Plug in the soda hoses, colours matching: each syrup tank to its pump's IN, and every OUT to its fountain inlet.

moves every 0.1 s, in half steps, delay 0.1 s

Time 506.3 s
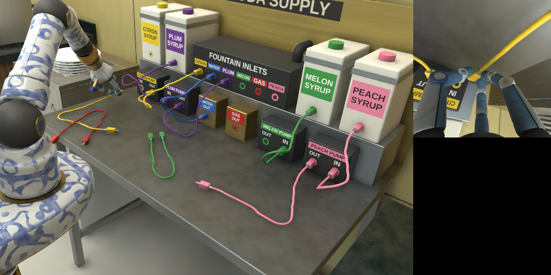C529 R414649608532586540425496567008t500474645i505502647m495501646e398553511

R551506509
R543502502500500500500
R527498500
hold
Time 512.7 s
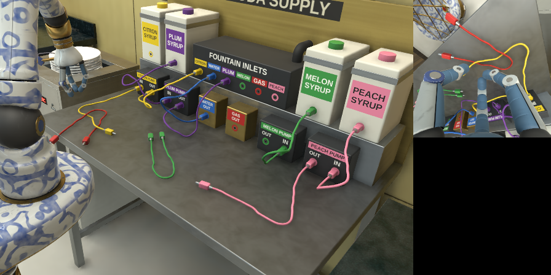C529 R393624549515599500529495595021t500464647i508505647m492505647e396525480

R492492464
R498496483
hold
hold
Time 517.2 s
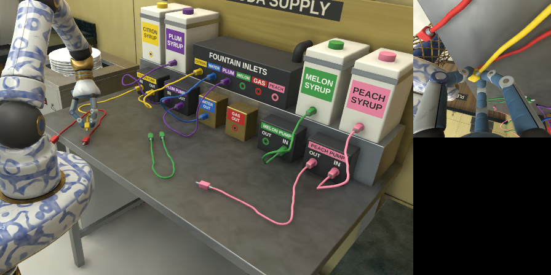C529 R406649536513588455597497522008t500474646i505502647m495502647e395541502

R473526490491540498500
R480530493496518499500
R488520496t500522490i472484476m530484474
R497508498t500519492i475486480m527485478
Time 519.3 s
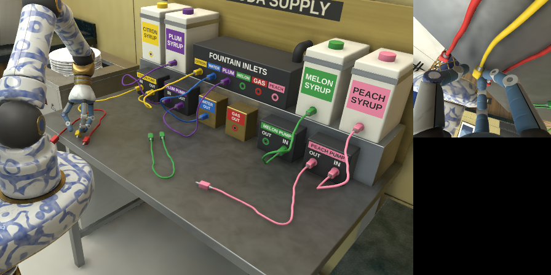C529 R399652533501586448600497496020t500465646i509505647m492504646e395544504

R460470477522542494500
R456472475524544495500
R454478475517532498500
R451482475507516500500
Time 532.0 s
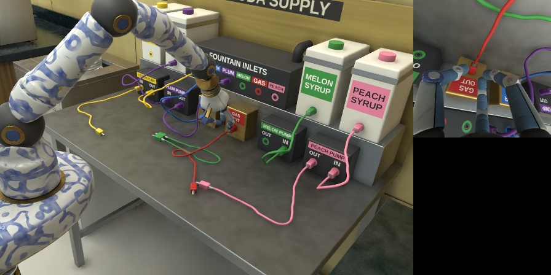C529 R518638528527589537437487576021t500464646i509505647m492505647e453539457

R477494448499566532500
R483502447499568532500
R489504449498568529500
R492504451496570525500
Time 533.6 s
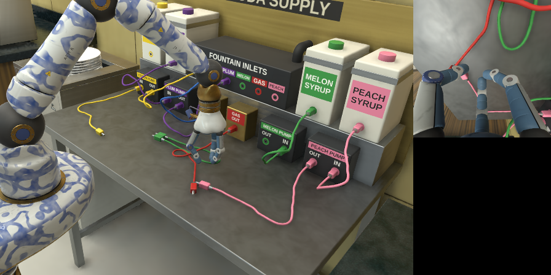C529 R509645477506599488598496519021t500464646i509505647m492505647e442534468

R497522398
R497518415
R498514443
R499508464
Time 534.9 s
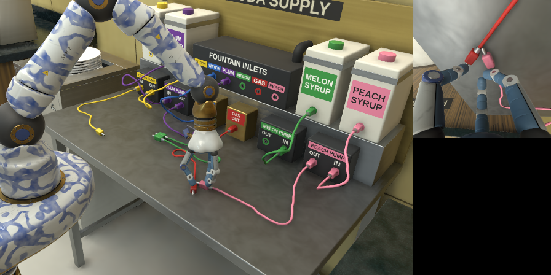C529 R505649460505597474599498511021t500464646i509505647m492505647e442534467

R480510553464516498500
R484518545470514497500
R486526539477510498500
R490530523487506498500
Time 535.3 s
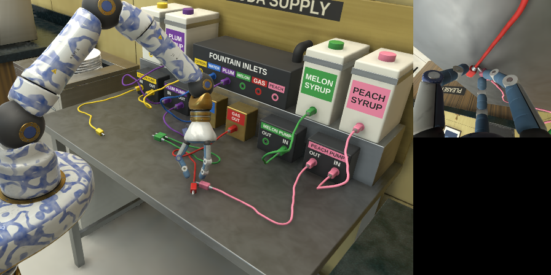C529 R501652470503588452600497501021t500464646i509505647m492505647e439542485

R494526511
R489514502
R480504500
R470502500t500500501i503499501
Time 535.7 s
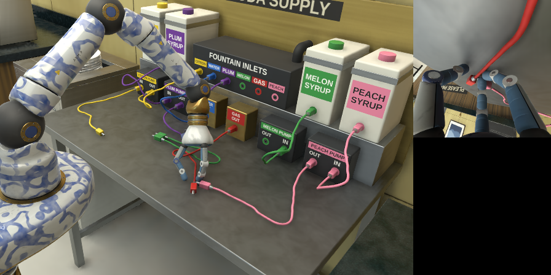C529 R499656472503586449600496499020t500465646i507505646m492505647e439547491

R464502501i505499502
R464502501i506498502
R468502499i508499503
R477500498t500497501i509499503
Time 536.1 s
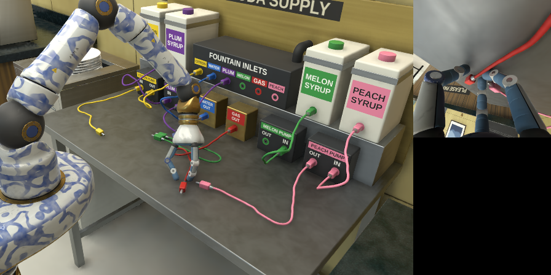C529 R492656472503586449600496499019t500466646i507505646m492505647e435544491

R487496498t500496500i510499503
R495484494i510500504
R502472487t500500499i509501503
R507468470t500501500i501502501
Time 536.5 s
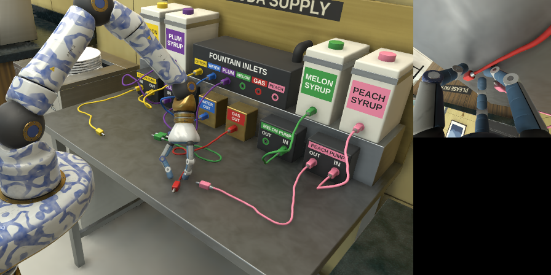C529 R490653471503586449600496499026t500462647i516504649m492505647e433542490

R507472458i494501498
R506482462t500501500i492500497
R505490474
R501496486
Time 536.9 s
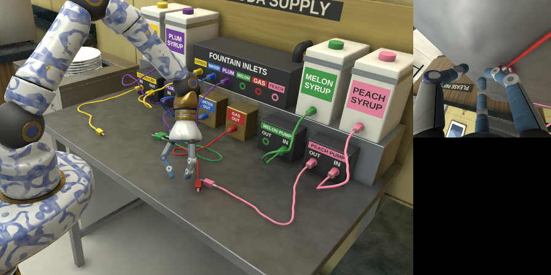C529 R491648464503586449600497499023t500464647i511505648m492505647e432538485

Ri498500499
R500500500
Ri499500500
hold
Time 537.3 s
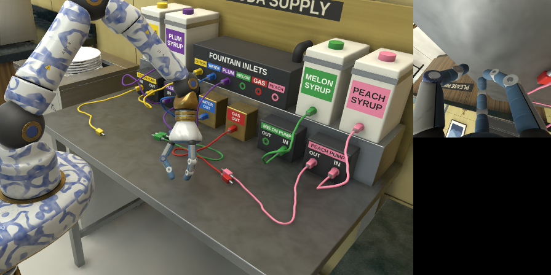C529 R491648463502586449600497499021t500464646i509505647m492505647e432537484

hold
hold
R518494506
R538488513502496501500
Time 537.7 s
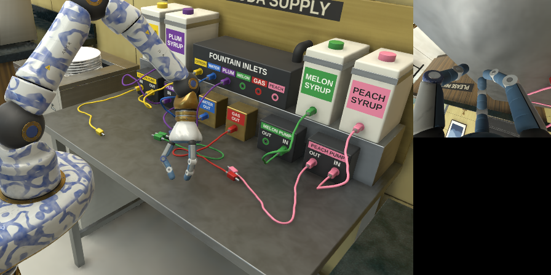C529 R492648463502586449600497499021t500464646i509505647m492505647e432537484

R552490517514480508500
R561494516526464512500
R565496517535450514500
R564500518539442512500
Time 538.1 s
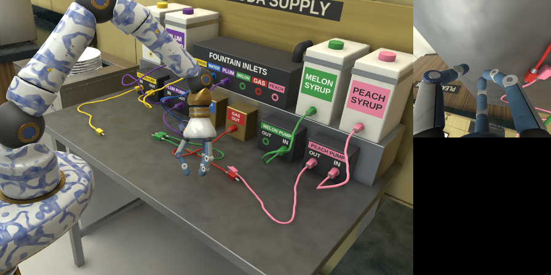C529 R503647467505592461598502517021t500464646i509505647m492505647e437538480

R568500519540440507500
R574502521535446504500
R579504525522466501500
R575508527
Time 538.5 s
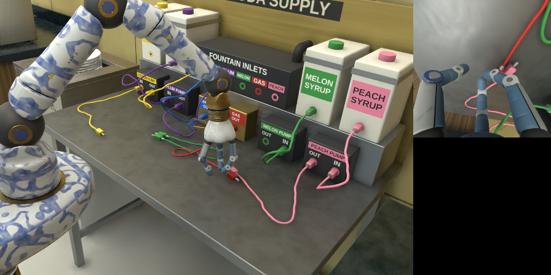C529 R519647472509599488584499554021t500464646i509505647m492505647e446537466

R554508521
R533504512
R516500505
R504502501501500498500
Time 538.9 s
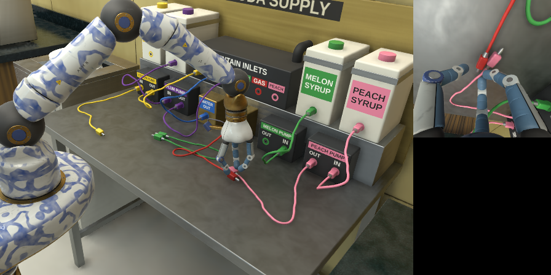C529 R529649476509599490583498556021t500464646i509505647m492505647e455545466

hold
hold
R492500511496498495500
R482504524492498491500
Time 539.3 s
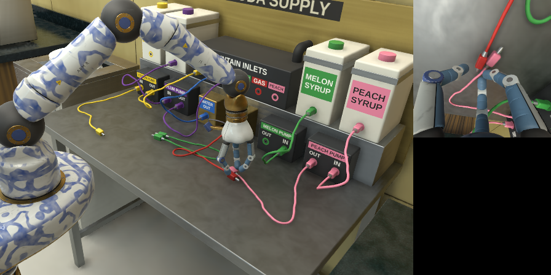C529 R529649476510599490583497556021t500464646i509505647m492505647e455545466

R473508532482496487500
R469510534478494483500
R467510538474492481500
R468512536474492481500
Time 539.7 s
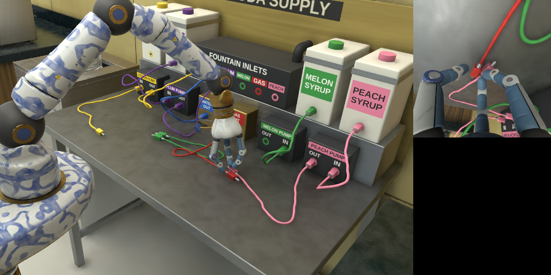C529 R524650482521595478580496560021t500464646i509505647m492505647e448543475

R470516537474494481500
R470518537478496483500
R476520529486496489500
R485522516494498495500
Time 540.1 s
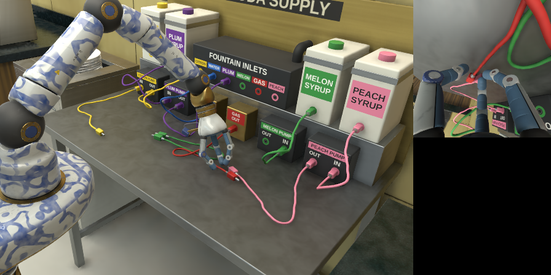C529 R518653490534587464576496565021t500464646i509505647m492505647e438546490

R501514498
R514506485
R521502478
R523500480i503501501
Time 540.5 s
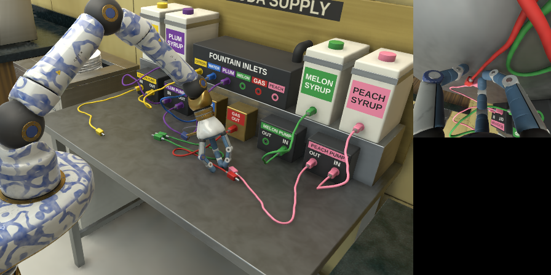C529 R519656489536586463576496565020t500464646i507504646m492505647e437548493

R523500482t500501500i504502501
R523500482i505502502
R522500481t500500501i505503502
R520500483t500499500i505503503
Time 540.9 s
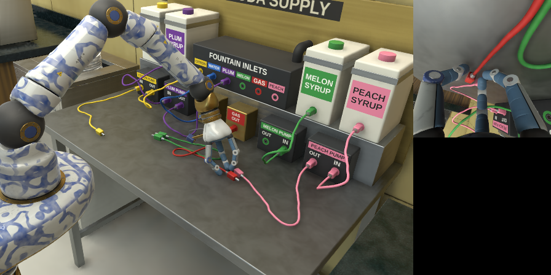C529 R524656485535586463576497565020t500465646i509505646m492505647e441549491

R518502483
R515502484i504502504
R511502486
R507502490i504501503
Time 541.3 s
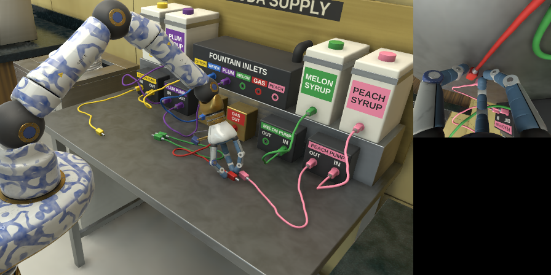C529 R527655482536586463576496565021t500464646i509505647m492505647e443550489

Ri504500502
Ri505500501
Ri505500500
Ri505500499
Ri505500499
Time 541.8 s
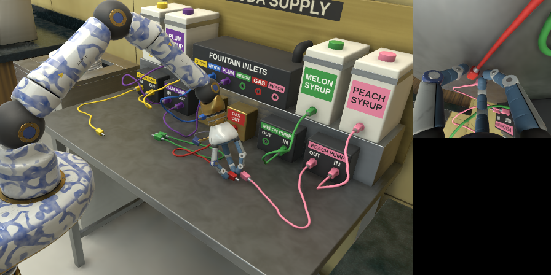C529 R528655481536586463576496565021t500464646i509505647m492505647e444550489

hold
Ri503500501
Rt500502500i499501501m503498499
R498500496t500505500i498500501m505497499
R495500494i498500501m504498500
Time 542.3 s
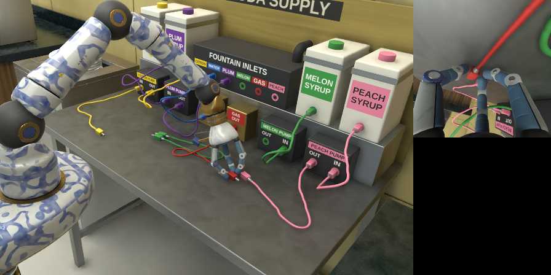C529 R527656481536586463576496565021t500464646i510505645m492504647e444550489

Rt500505500i497499501
Rt500505500i497498501m502499500
Rt500505500i496498500
R500496500t500505500i496497500
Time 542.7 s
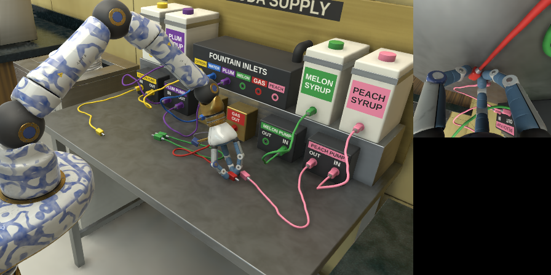C529 R527656480536586463576496565014t500470646i508505647m494503648e444549489

R502480504t500505498i493496495m510495494
R502460511502494501500t500515494i481489485m522488484
R503446522504474508500t500520491i475486479m528485478
R503442530504454515500i476487481
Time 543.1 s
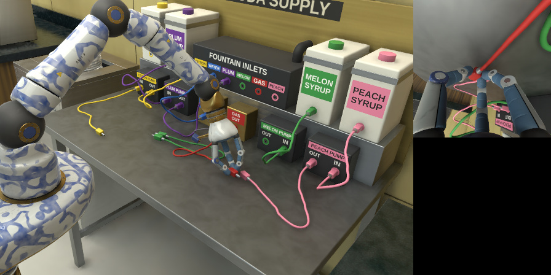C529 R527651482536586464575496566010t500473646i506503646m495502647e442547487

R504444535506438519500t500521491i474486480m528485477
R503450540507430518500t500523489i471485476m530483473
R501454538508426513500t500526487i469483472m533482469
R500460537508424509500t500527486i468483470m534481467
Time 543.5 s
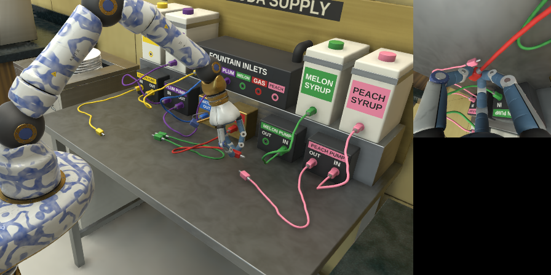C529 R528640490536592483542501591009t500474646i506502646m496502647e442538474

R500462537509422504500
R498464539510422500500
R497464540510422493500
R496464542511424488500
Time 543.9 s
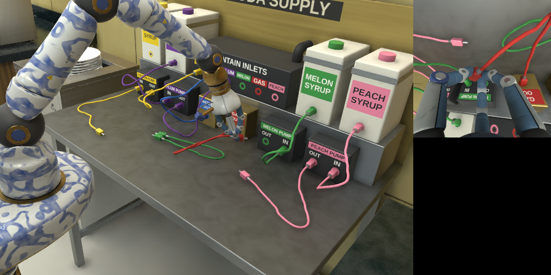C529 R527632499535593508486496599008t500474646i506502646m496502647e443533460

R494464548509426484500
R498462556509430482500
R506460575509448484500
R520460590507468490500
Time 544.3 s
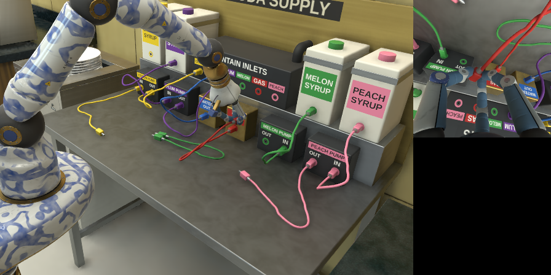C529 R526624510533588533436495577008t500474645i506502646m496502647e445532448

R533472590504486495500
R542486574
R537496548
R524500528
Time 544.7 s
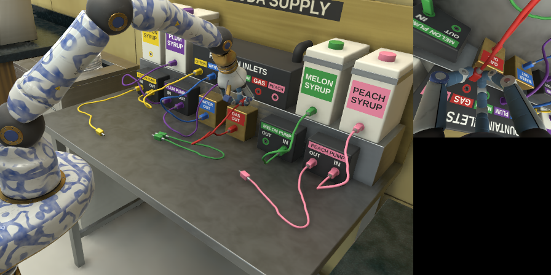C529 R533618528532586540426497567008t500474645i506502646m496502646e452539454

R510500513
hold
hold
hold
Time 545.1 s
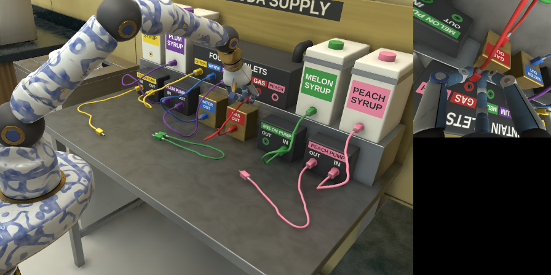C529 R536618532532586540426497567008t500474645i506502646m496502646e455542457

hold
hold
hold
hold
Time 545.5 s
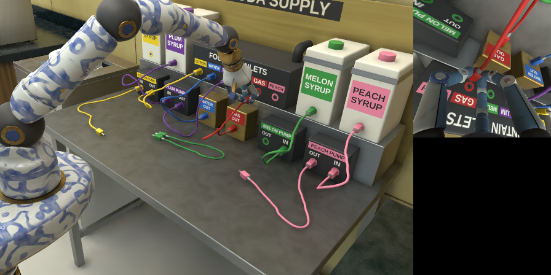C529 R536618532532586540426497567008t500474645i506502646m496502646e455542457

R502494507498498503500
R502490514492496507500
R506488519488496509500
R507488520487496510500
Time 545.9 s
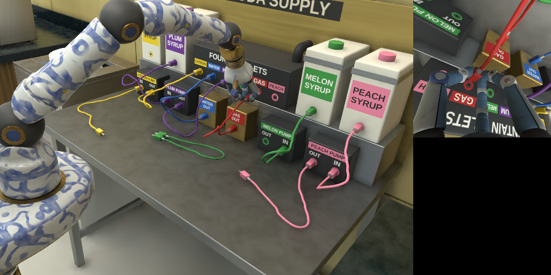C529 R536617534529588538425496566008t500474645i506502646m496502646e456543459

R510492520
R511498518
R512500514
R513500512
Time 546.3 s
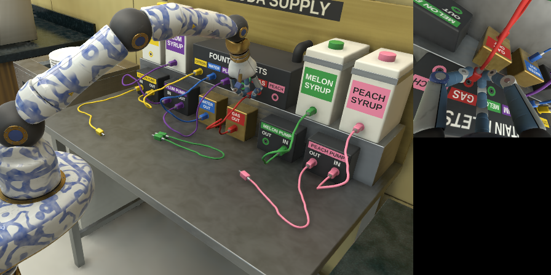C529 R539616537525591534424497565008t500474645i506502646m496502646e459550465

R512498511
R510498513
R509500514
R511500516
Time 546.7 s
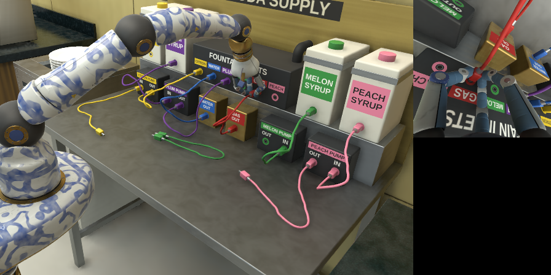C529 R541616540525591534424497565008t500474645i506502646m496502646e461554468

R513500520
R515502524
R513502522
R510504520
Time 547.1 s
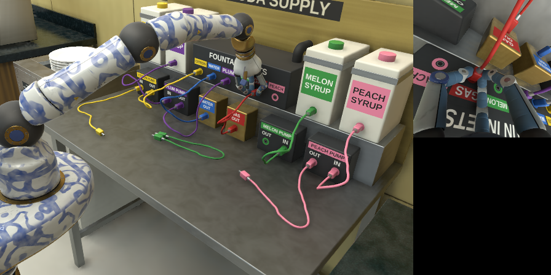C529 R543616543525591533424497565008t500474645i507502646m498502646e463559472

R508502519m532481468
R508502516
R502502507
R497502498
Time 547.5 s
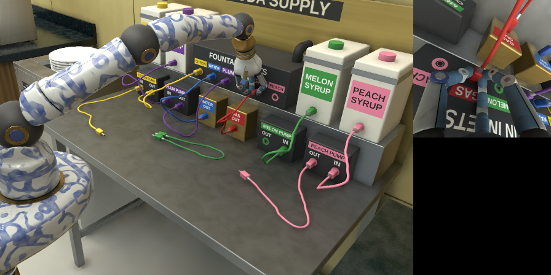C529 R543616543525591533425497566008t500475645i507502646m498502646e463560473

R497502498
hold
hold
Rt500507496i482492488m519489484
Rt500484500i502503501m494503500
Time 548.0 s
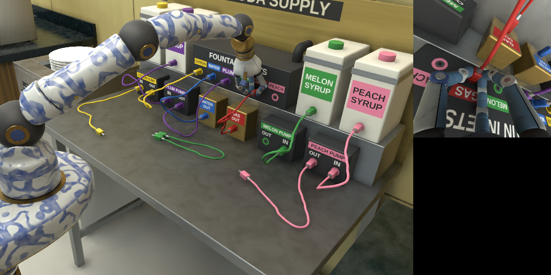C529 R543616542525591534424497565008t500474645i506502646m497502646e462557471

Rt500485499
Rt500484499
Rt500496500m497503501
Rt500505501m496503501
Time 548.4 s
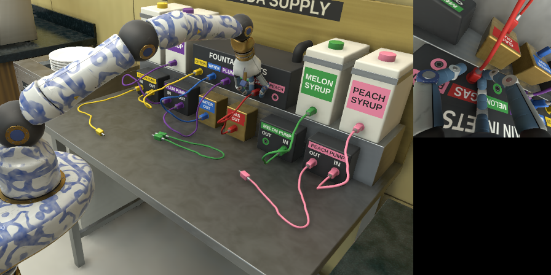C529 R543616542525591534424497565024t500458644i508505647m493504646e462557471

Rt500508502m494504502
Rt500507501m493503502
Rm492502502
Rm492501502
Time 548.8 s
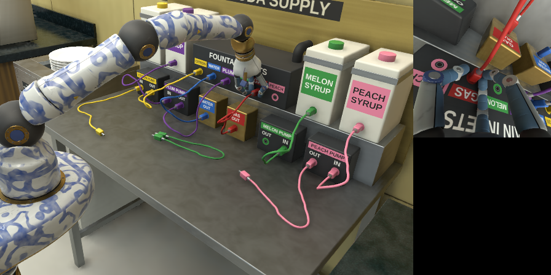C529 R543616542525590534424497565020t500466646i508505647m492506646e462557471

Rm492499503
Rm492498503
R500496500m492497503
R492480497m492496502
R482462487m493497501
R462450464498502503500m498499500
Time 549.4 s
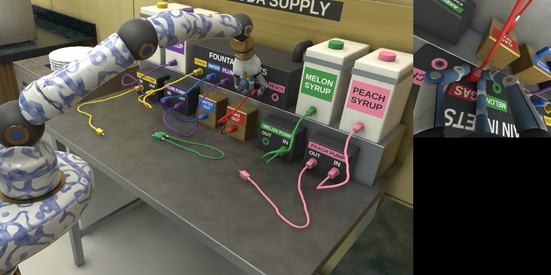C529 R542614542525590534424497565021t500466646i508505647m488503648e462556470

R443450437t500499500m504502498
R424460418494500505500m506503498
R413474409492500507500t500498501m505502499
R409486409491502508500
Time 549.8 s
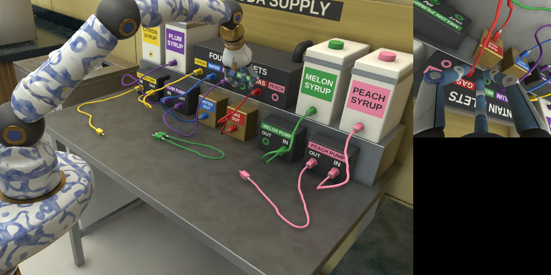C529 R531605530524591532424497565022t500466646i508505647m488504647e452540459

R407490407491502508500m502500500
R406494409491500508500
R409496414491500508500
R425496431492500507500
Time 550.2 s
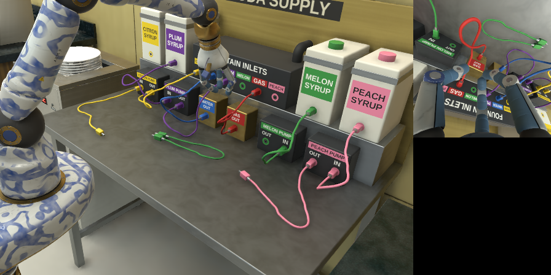C529 R511602510521594528426497567021t500464647i508505647m491505647e433525448

R446498449494500505500
R472500471
R490500490
R498500499
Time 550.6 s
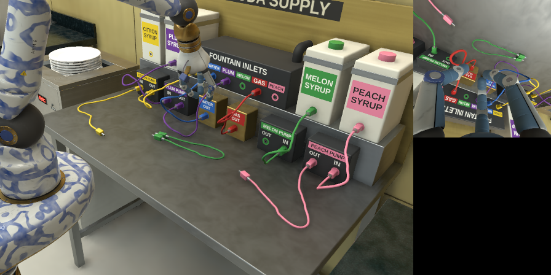C529 R499602499518595524426497567021t500464647i508505647m491505647e420519445

hold
R497500500
R484508501499496502500
R470520500496488499500
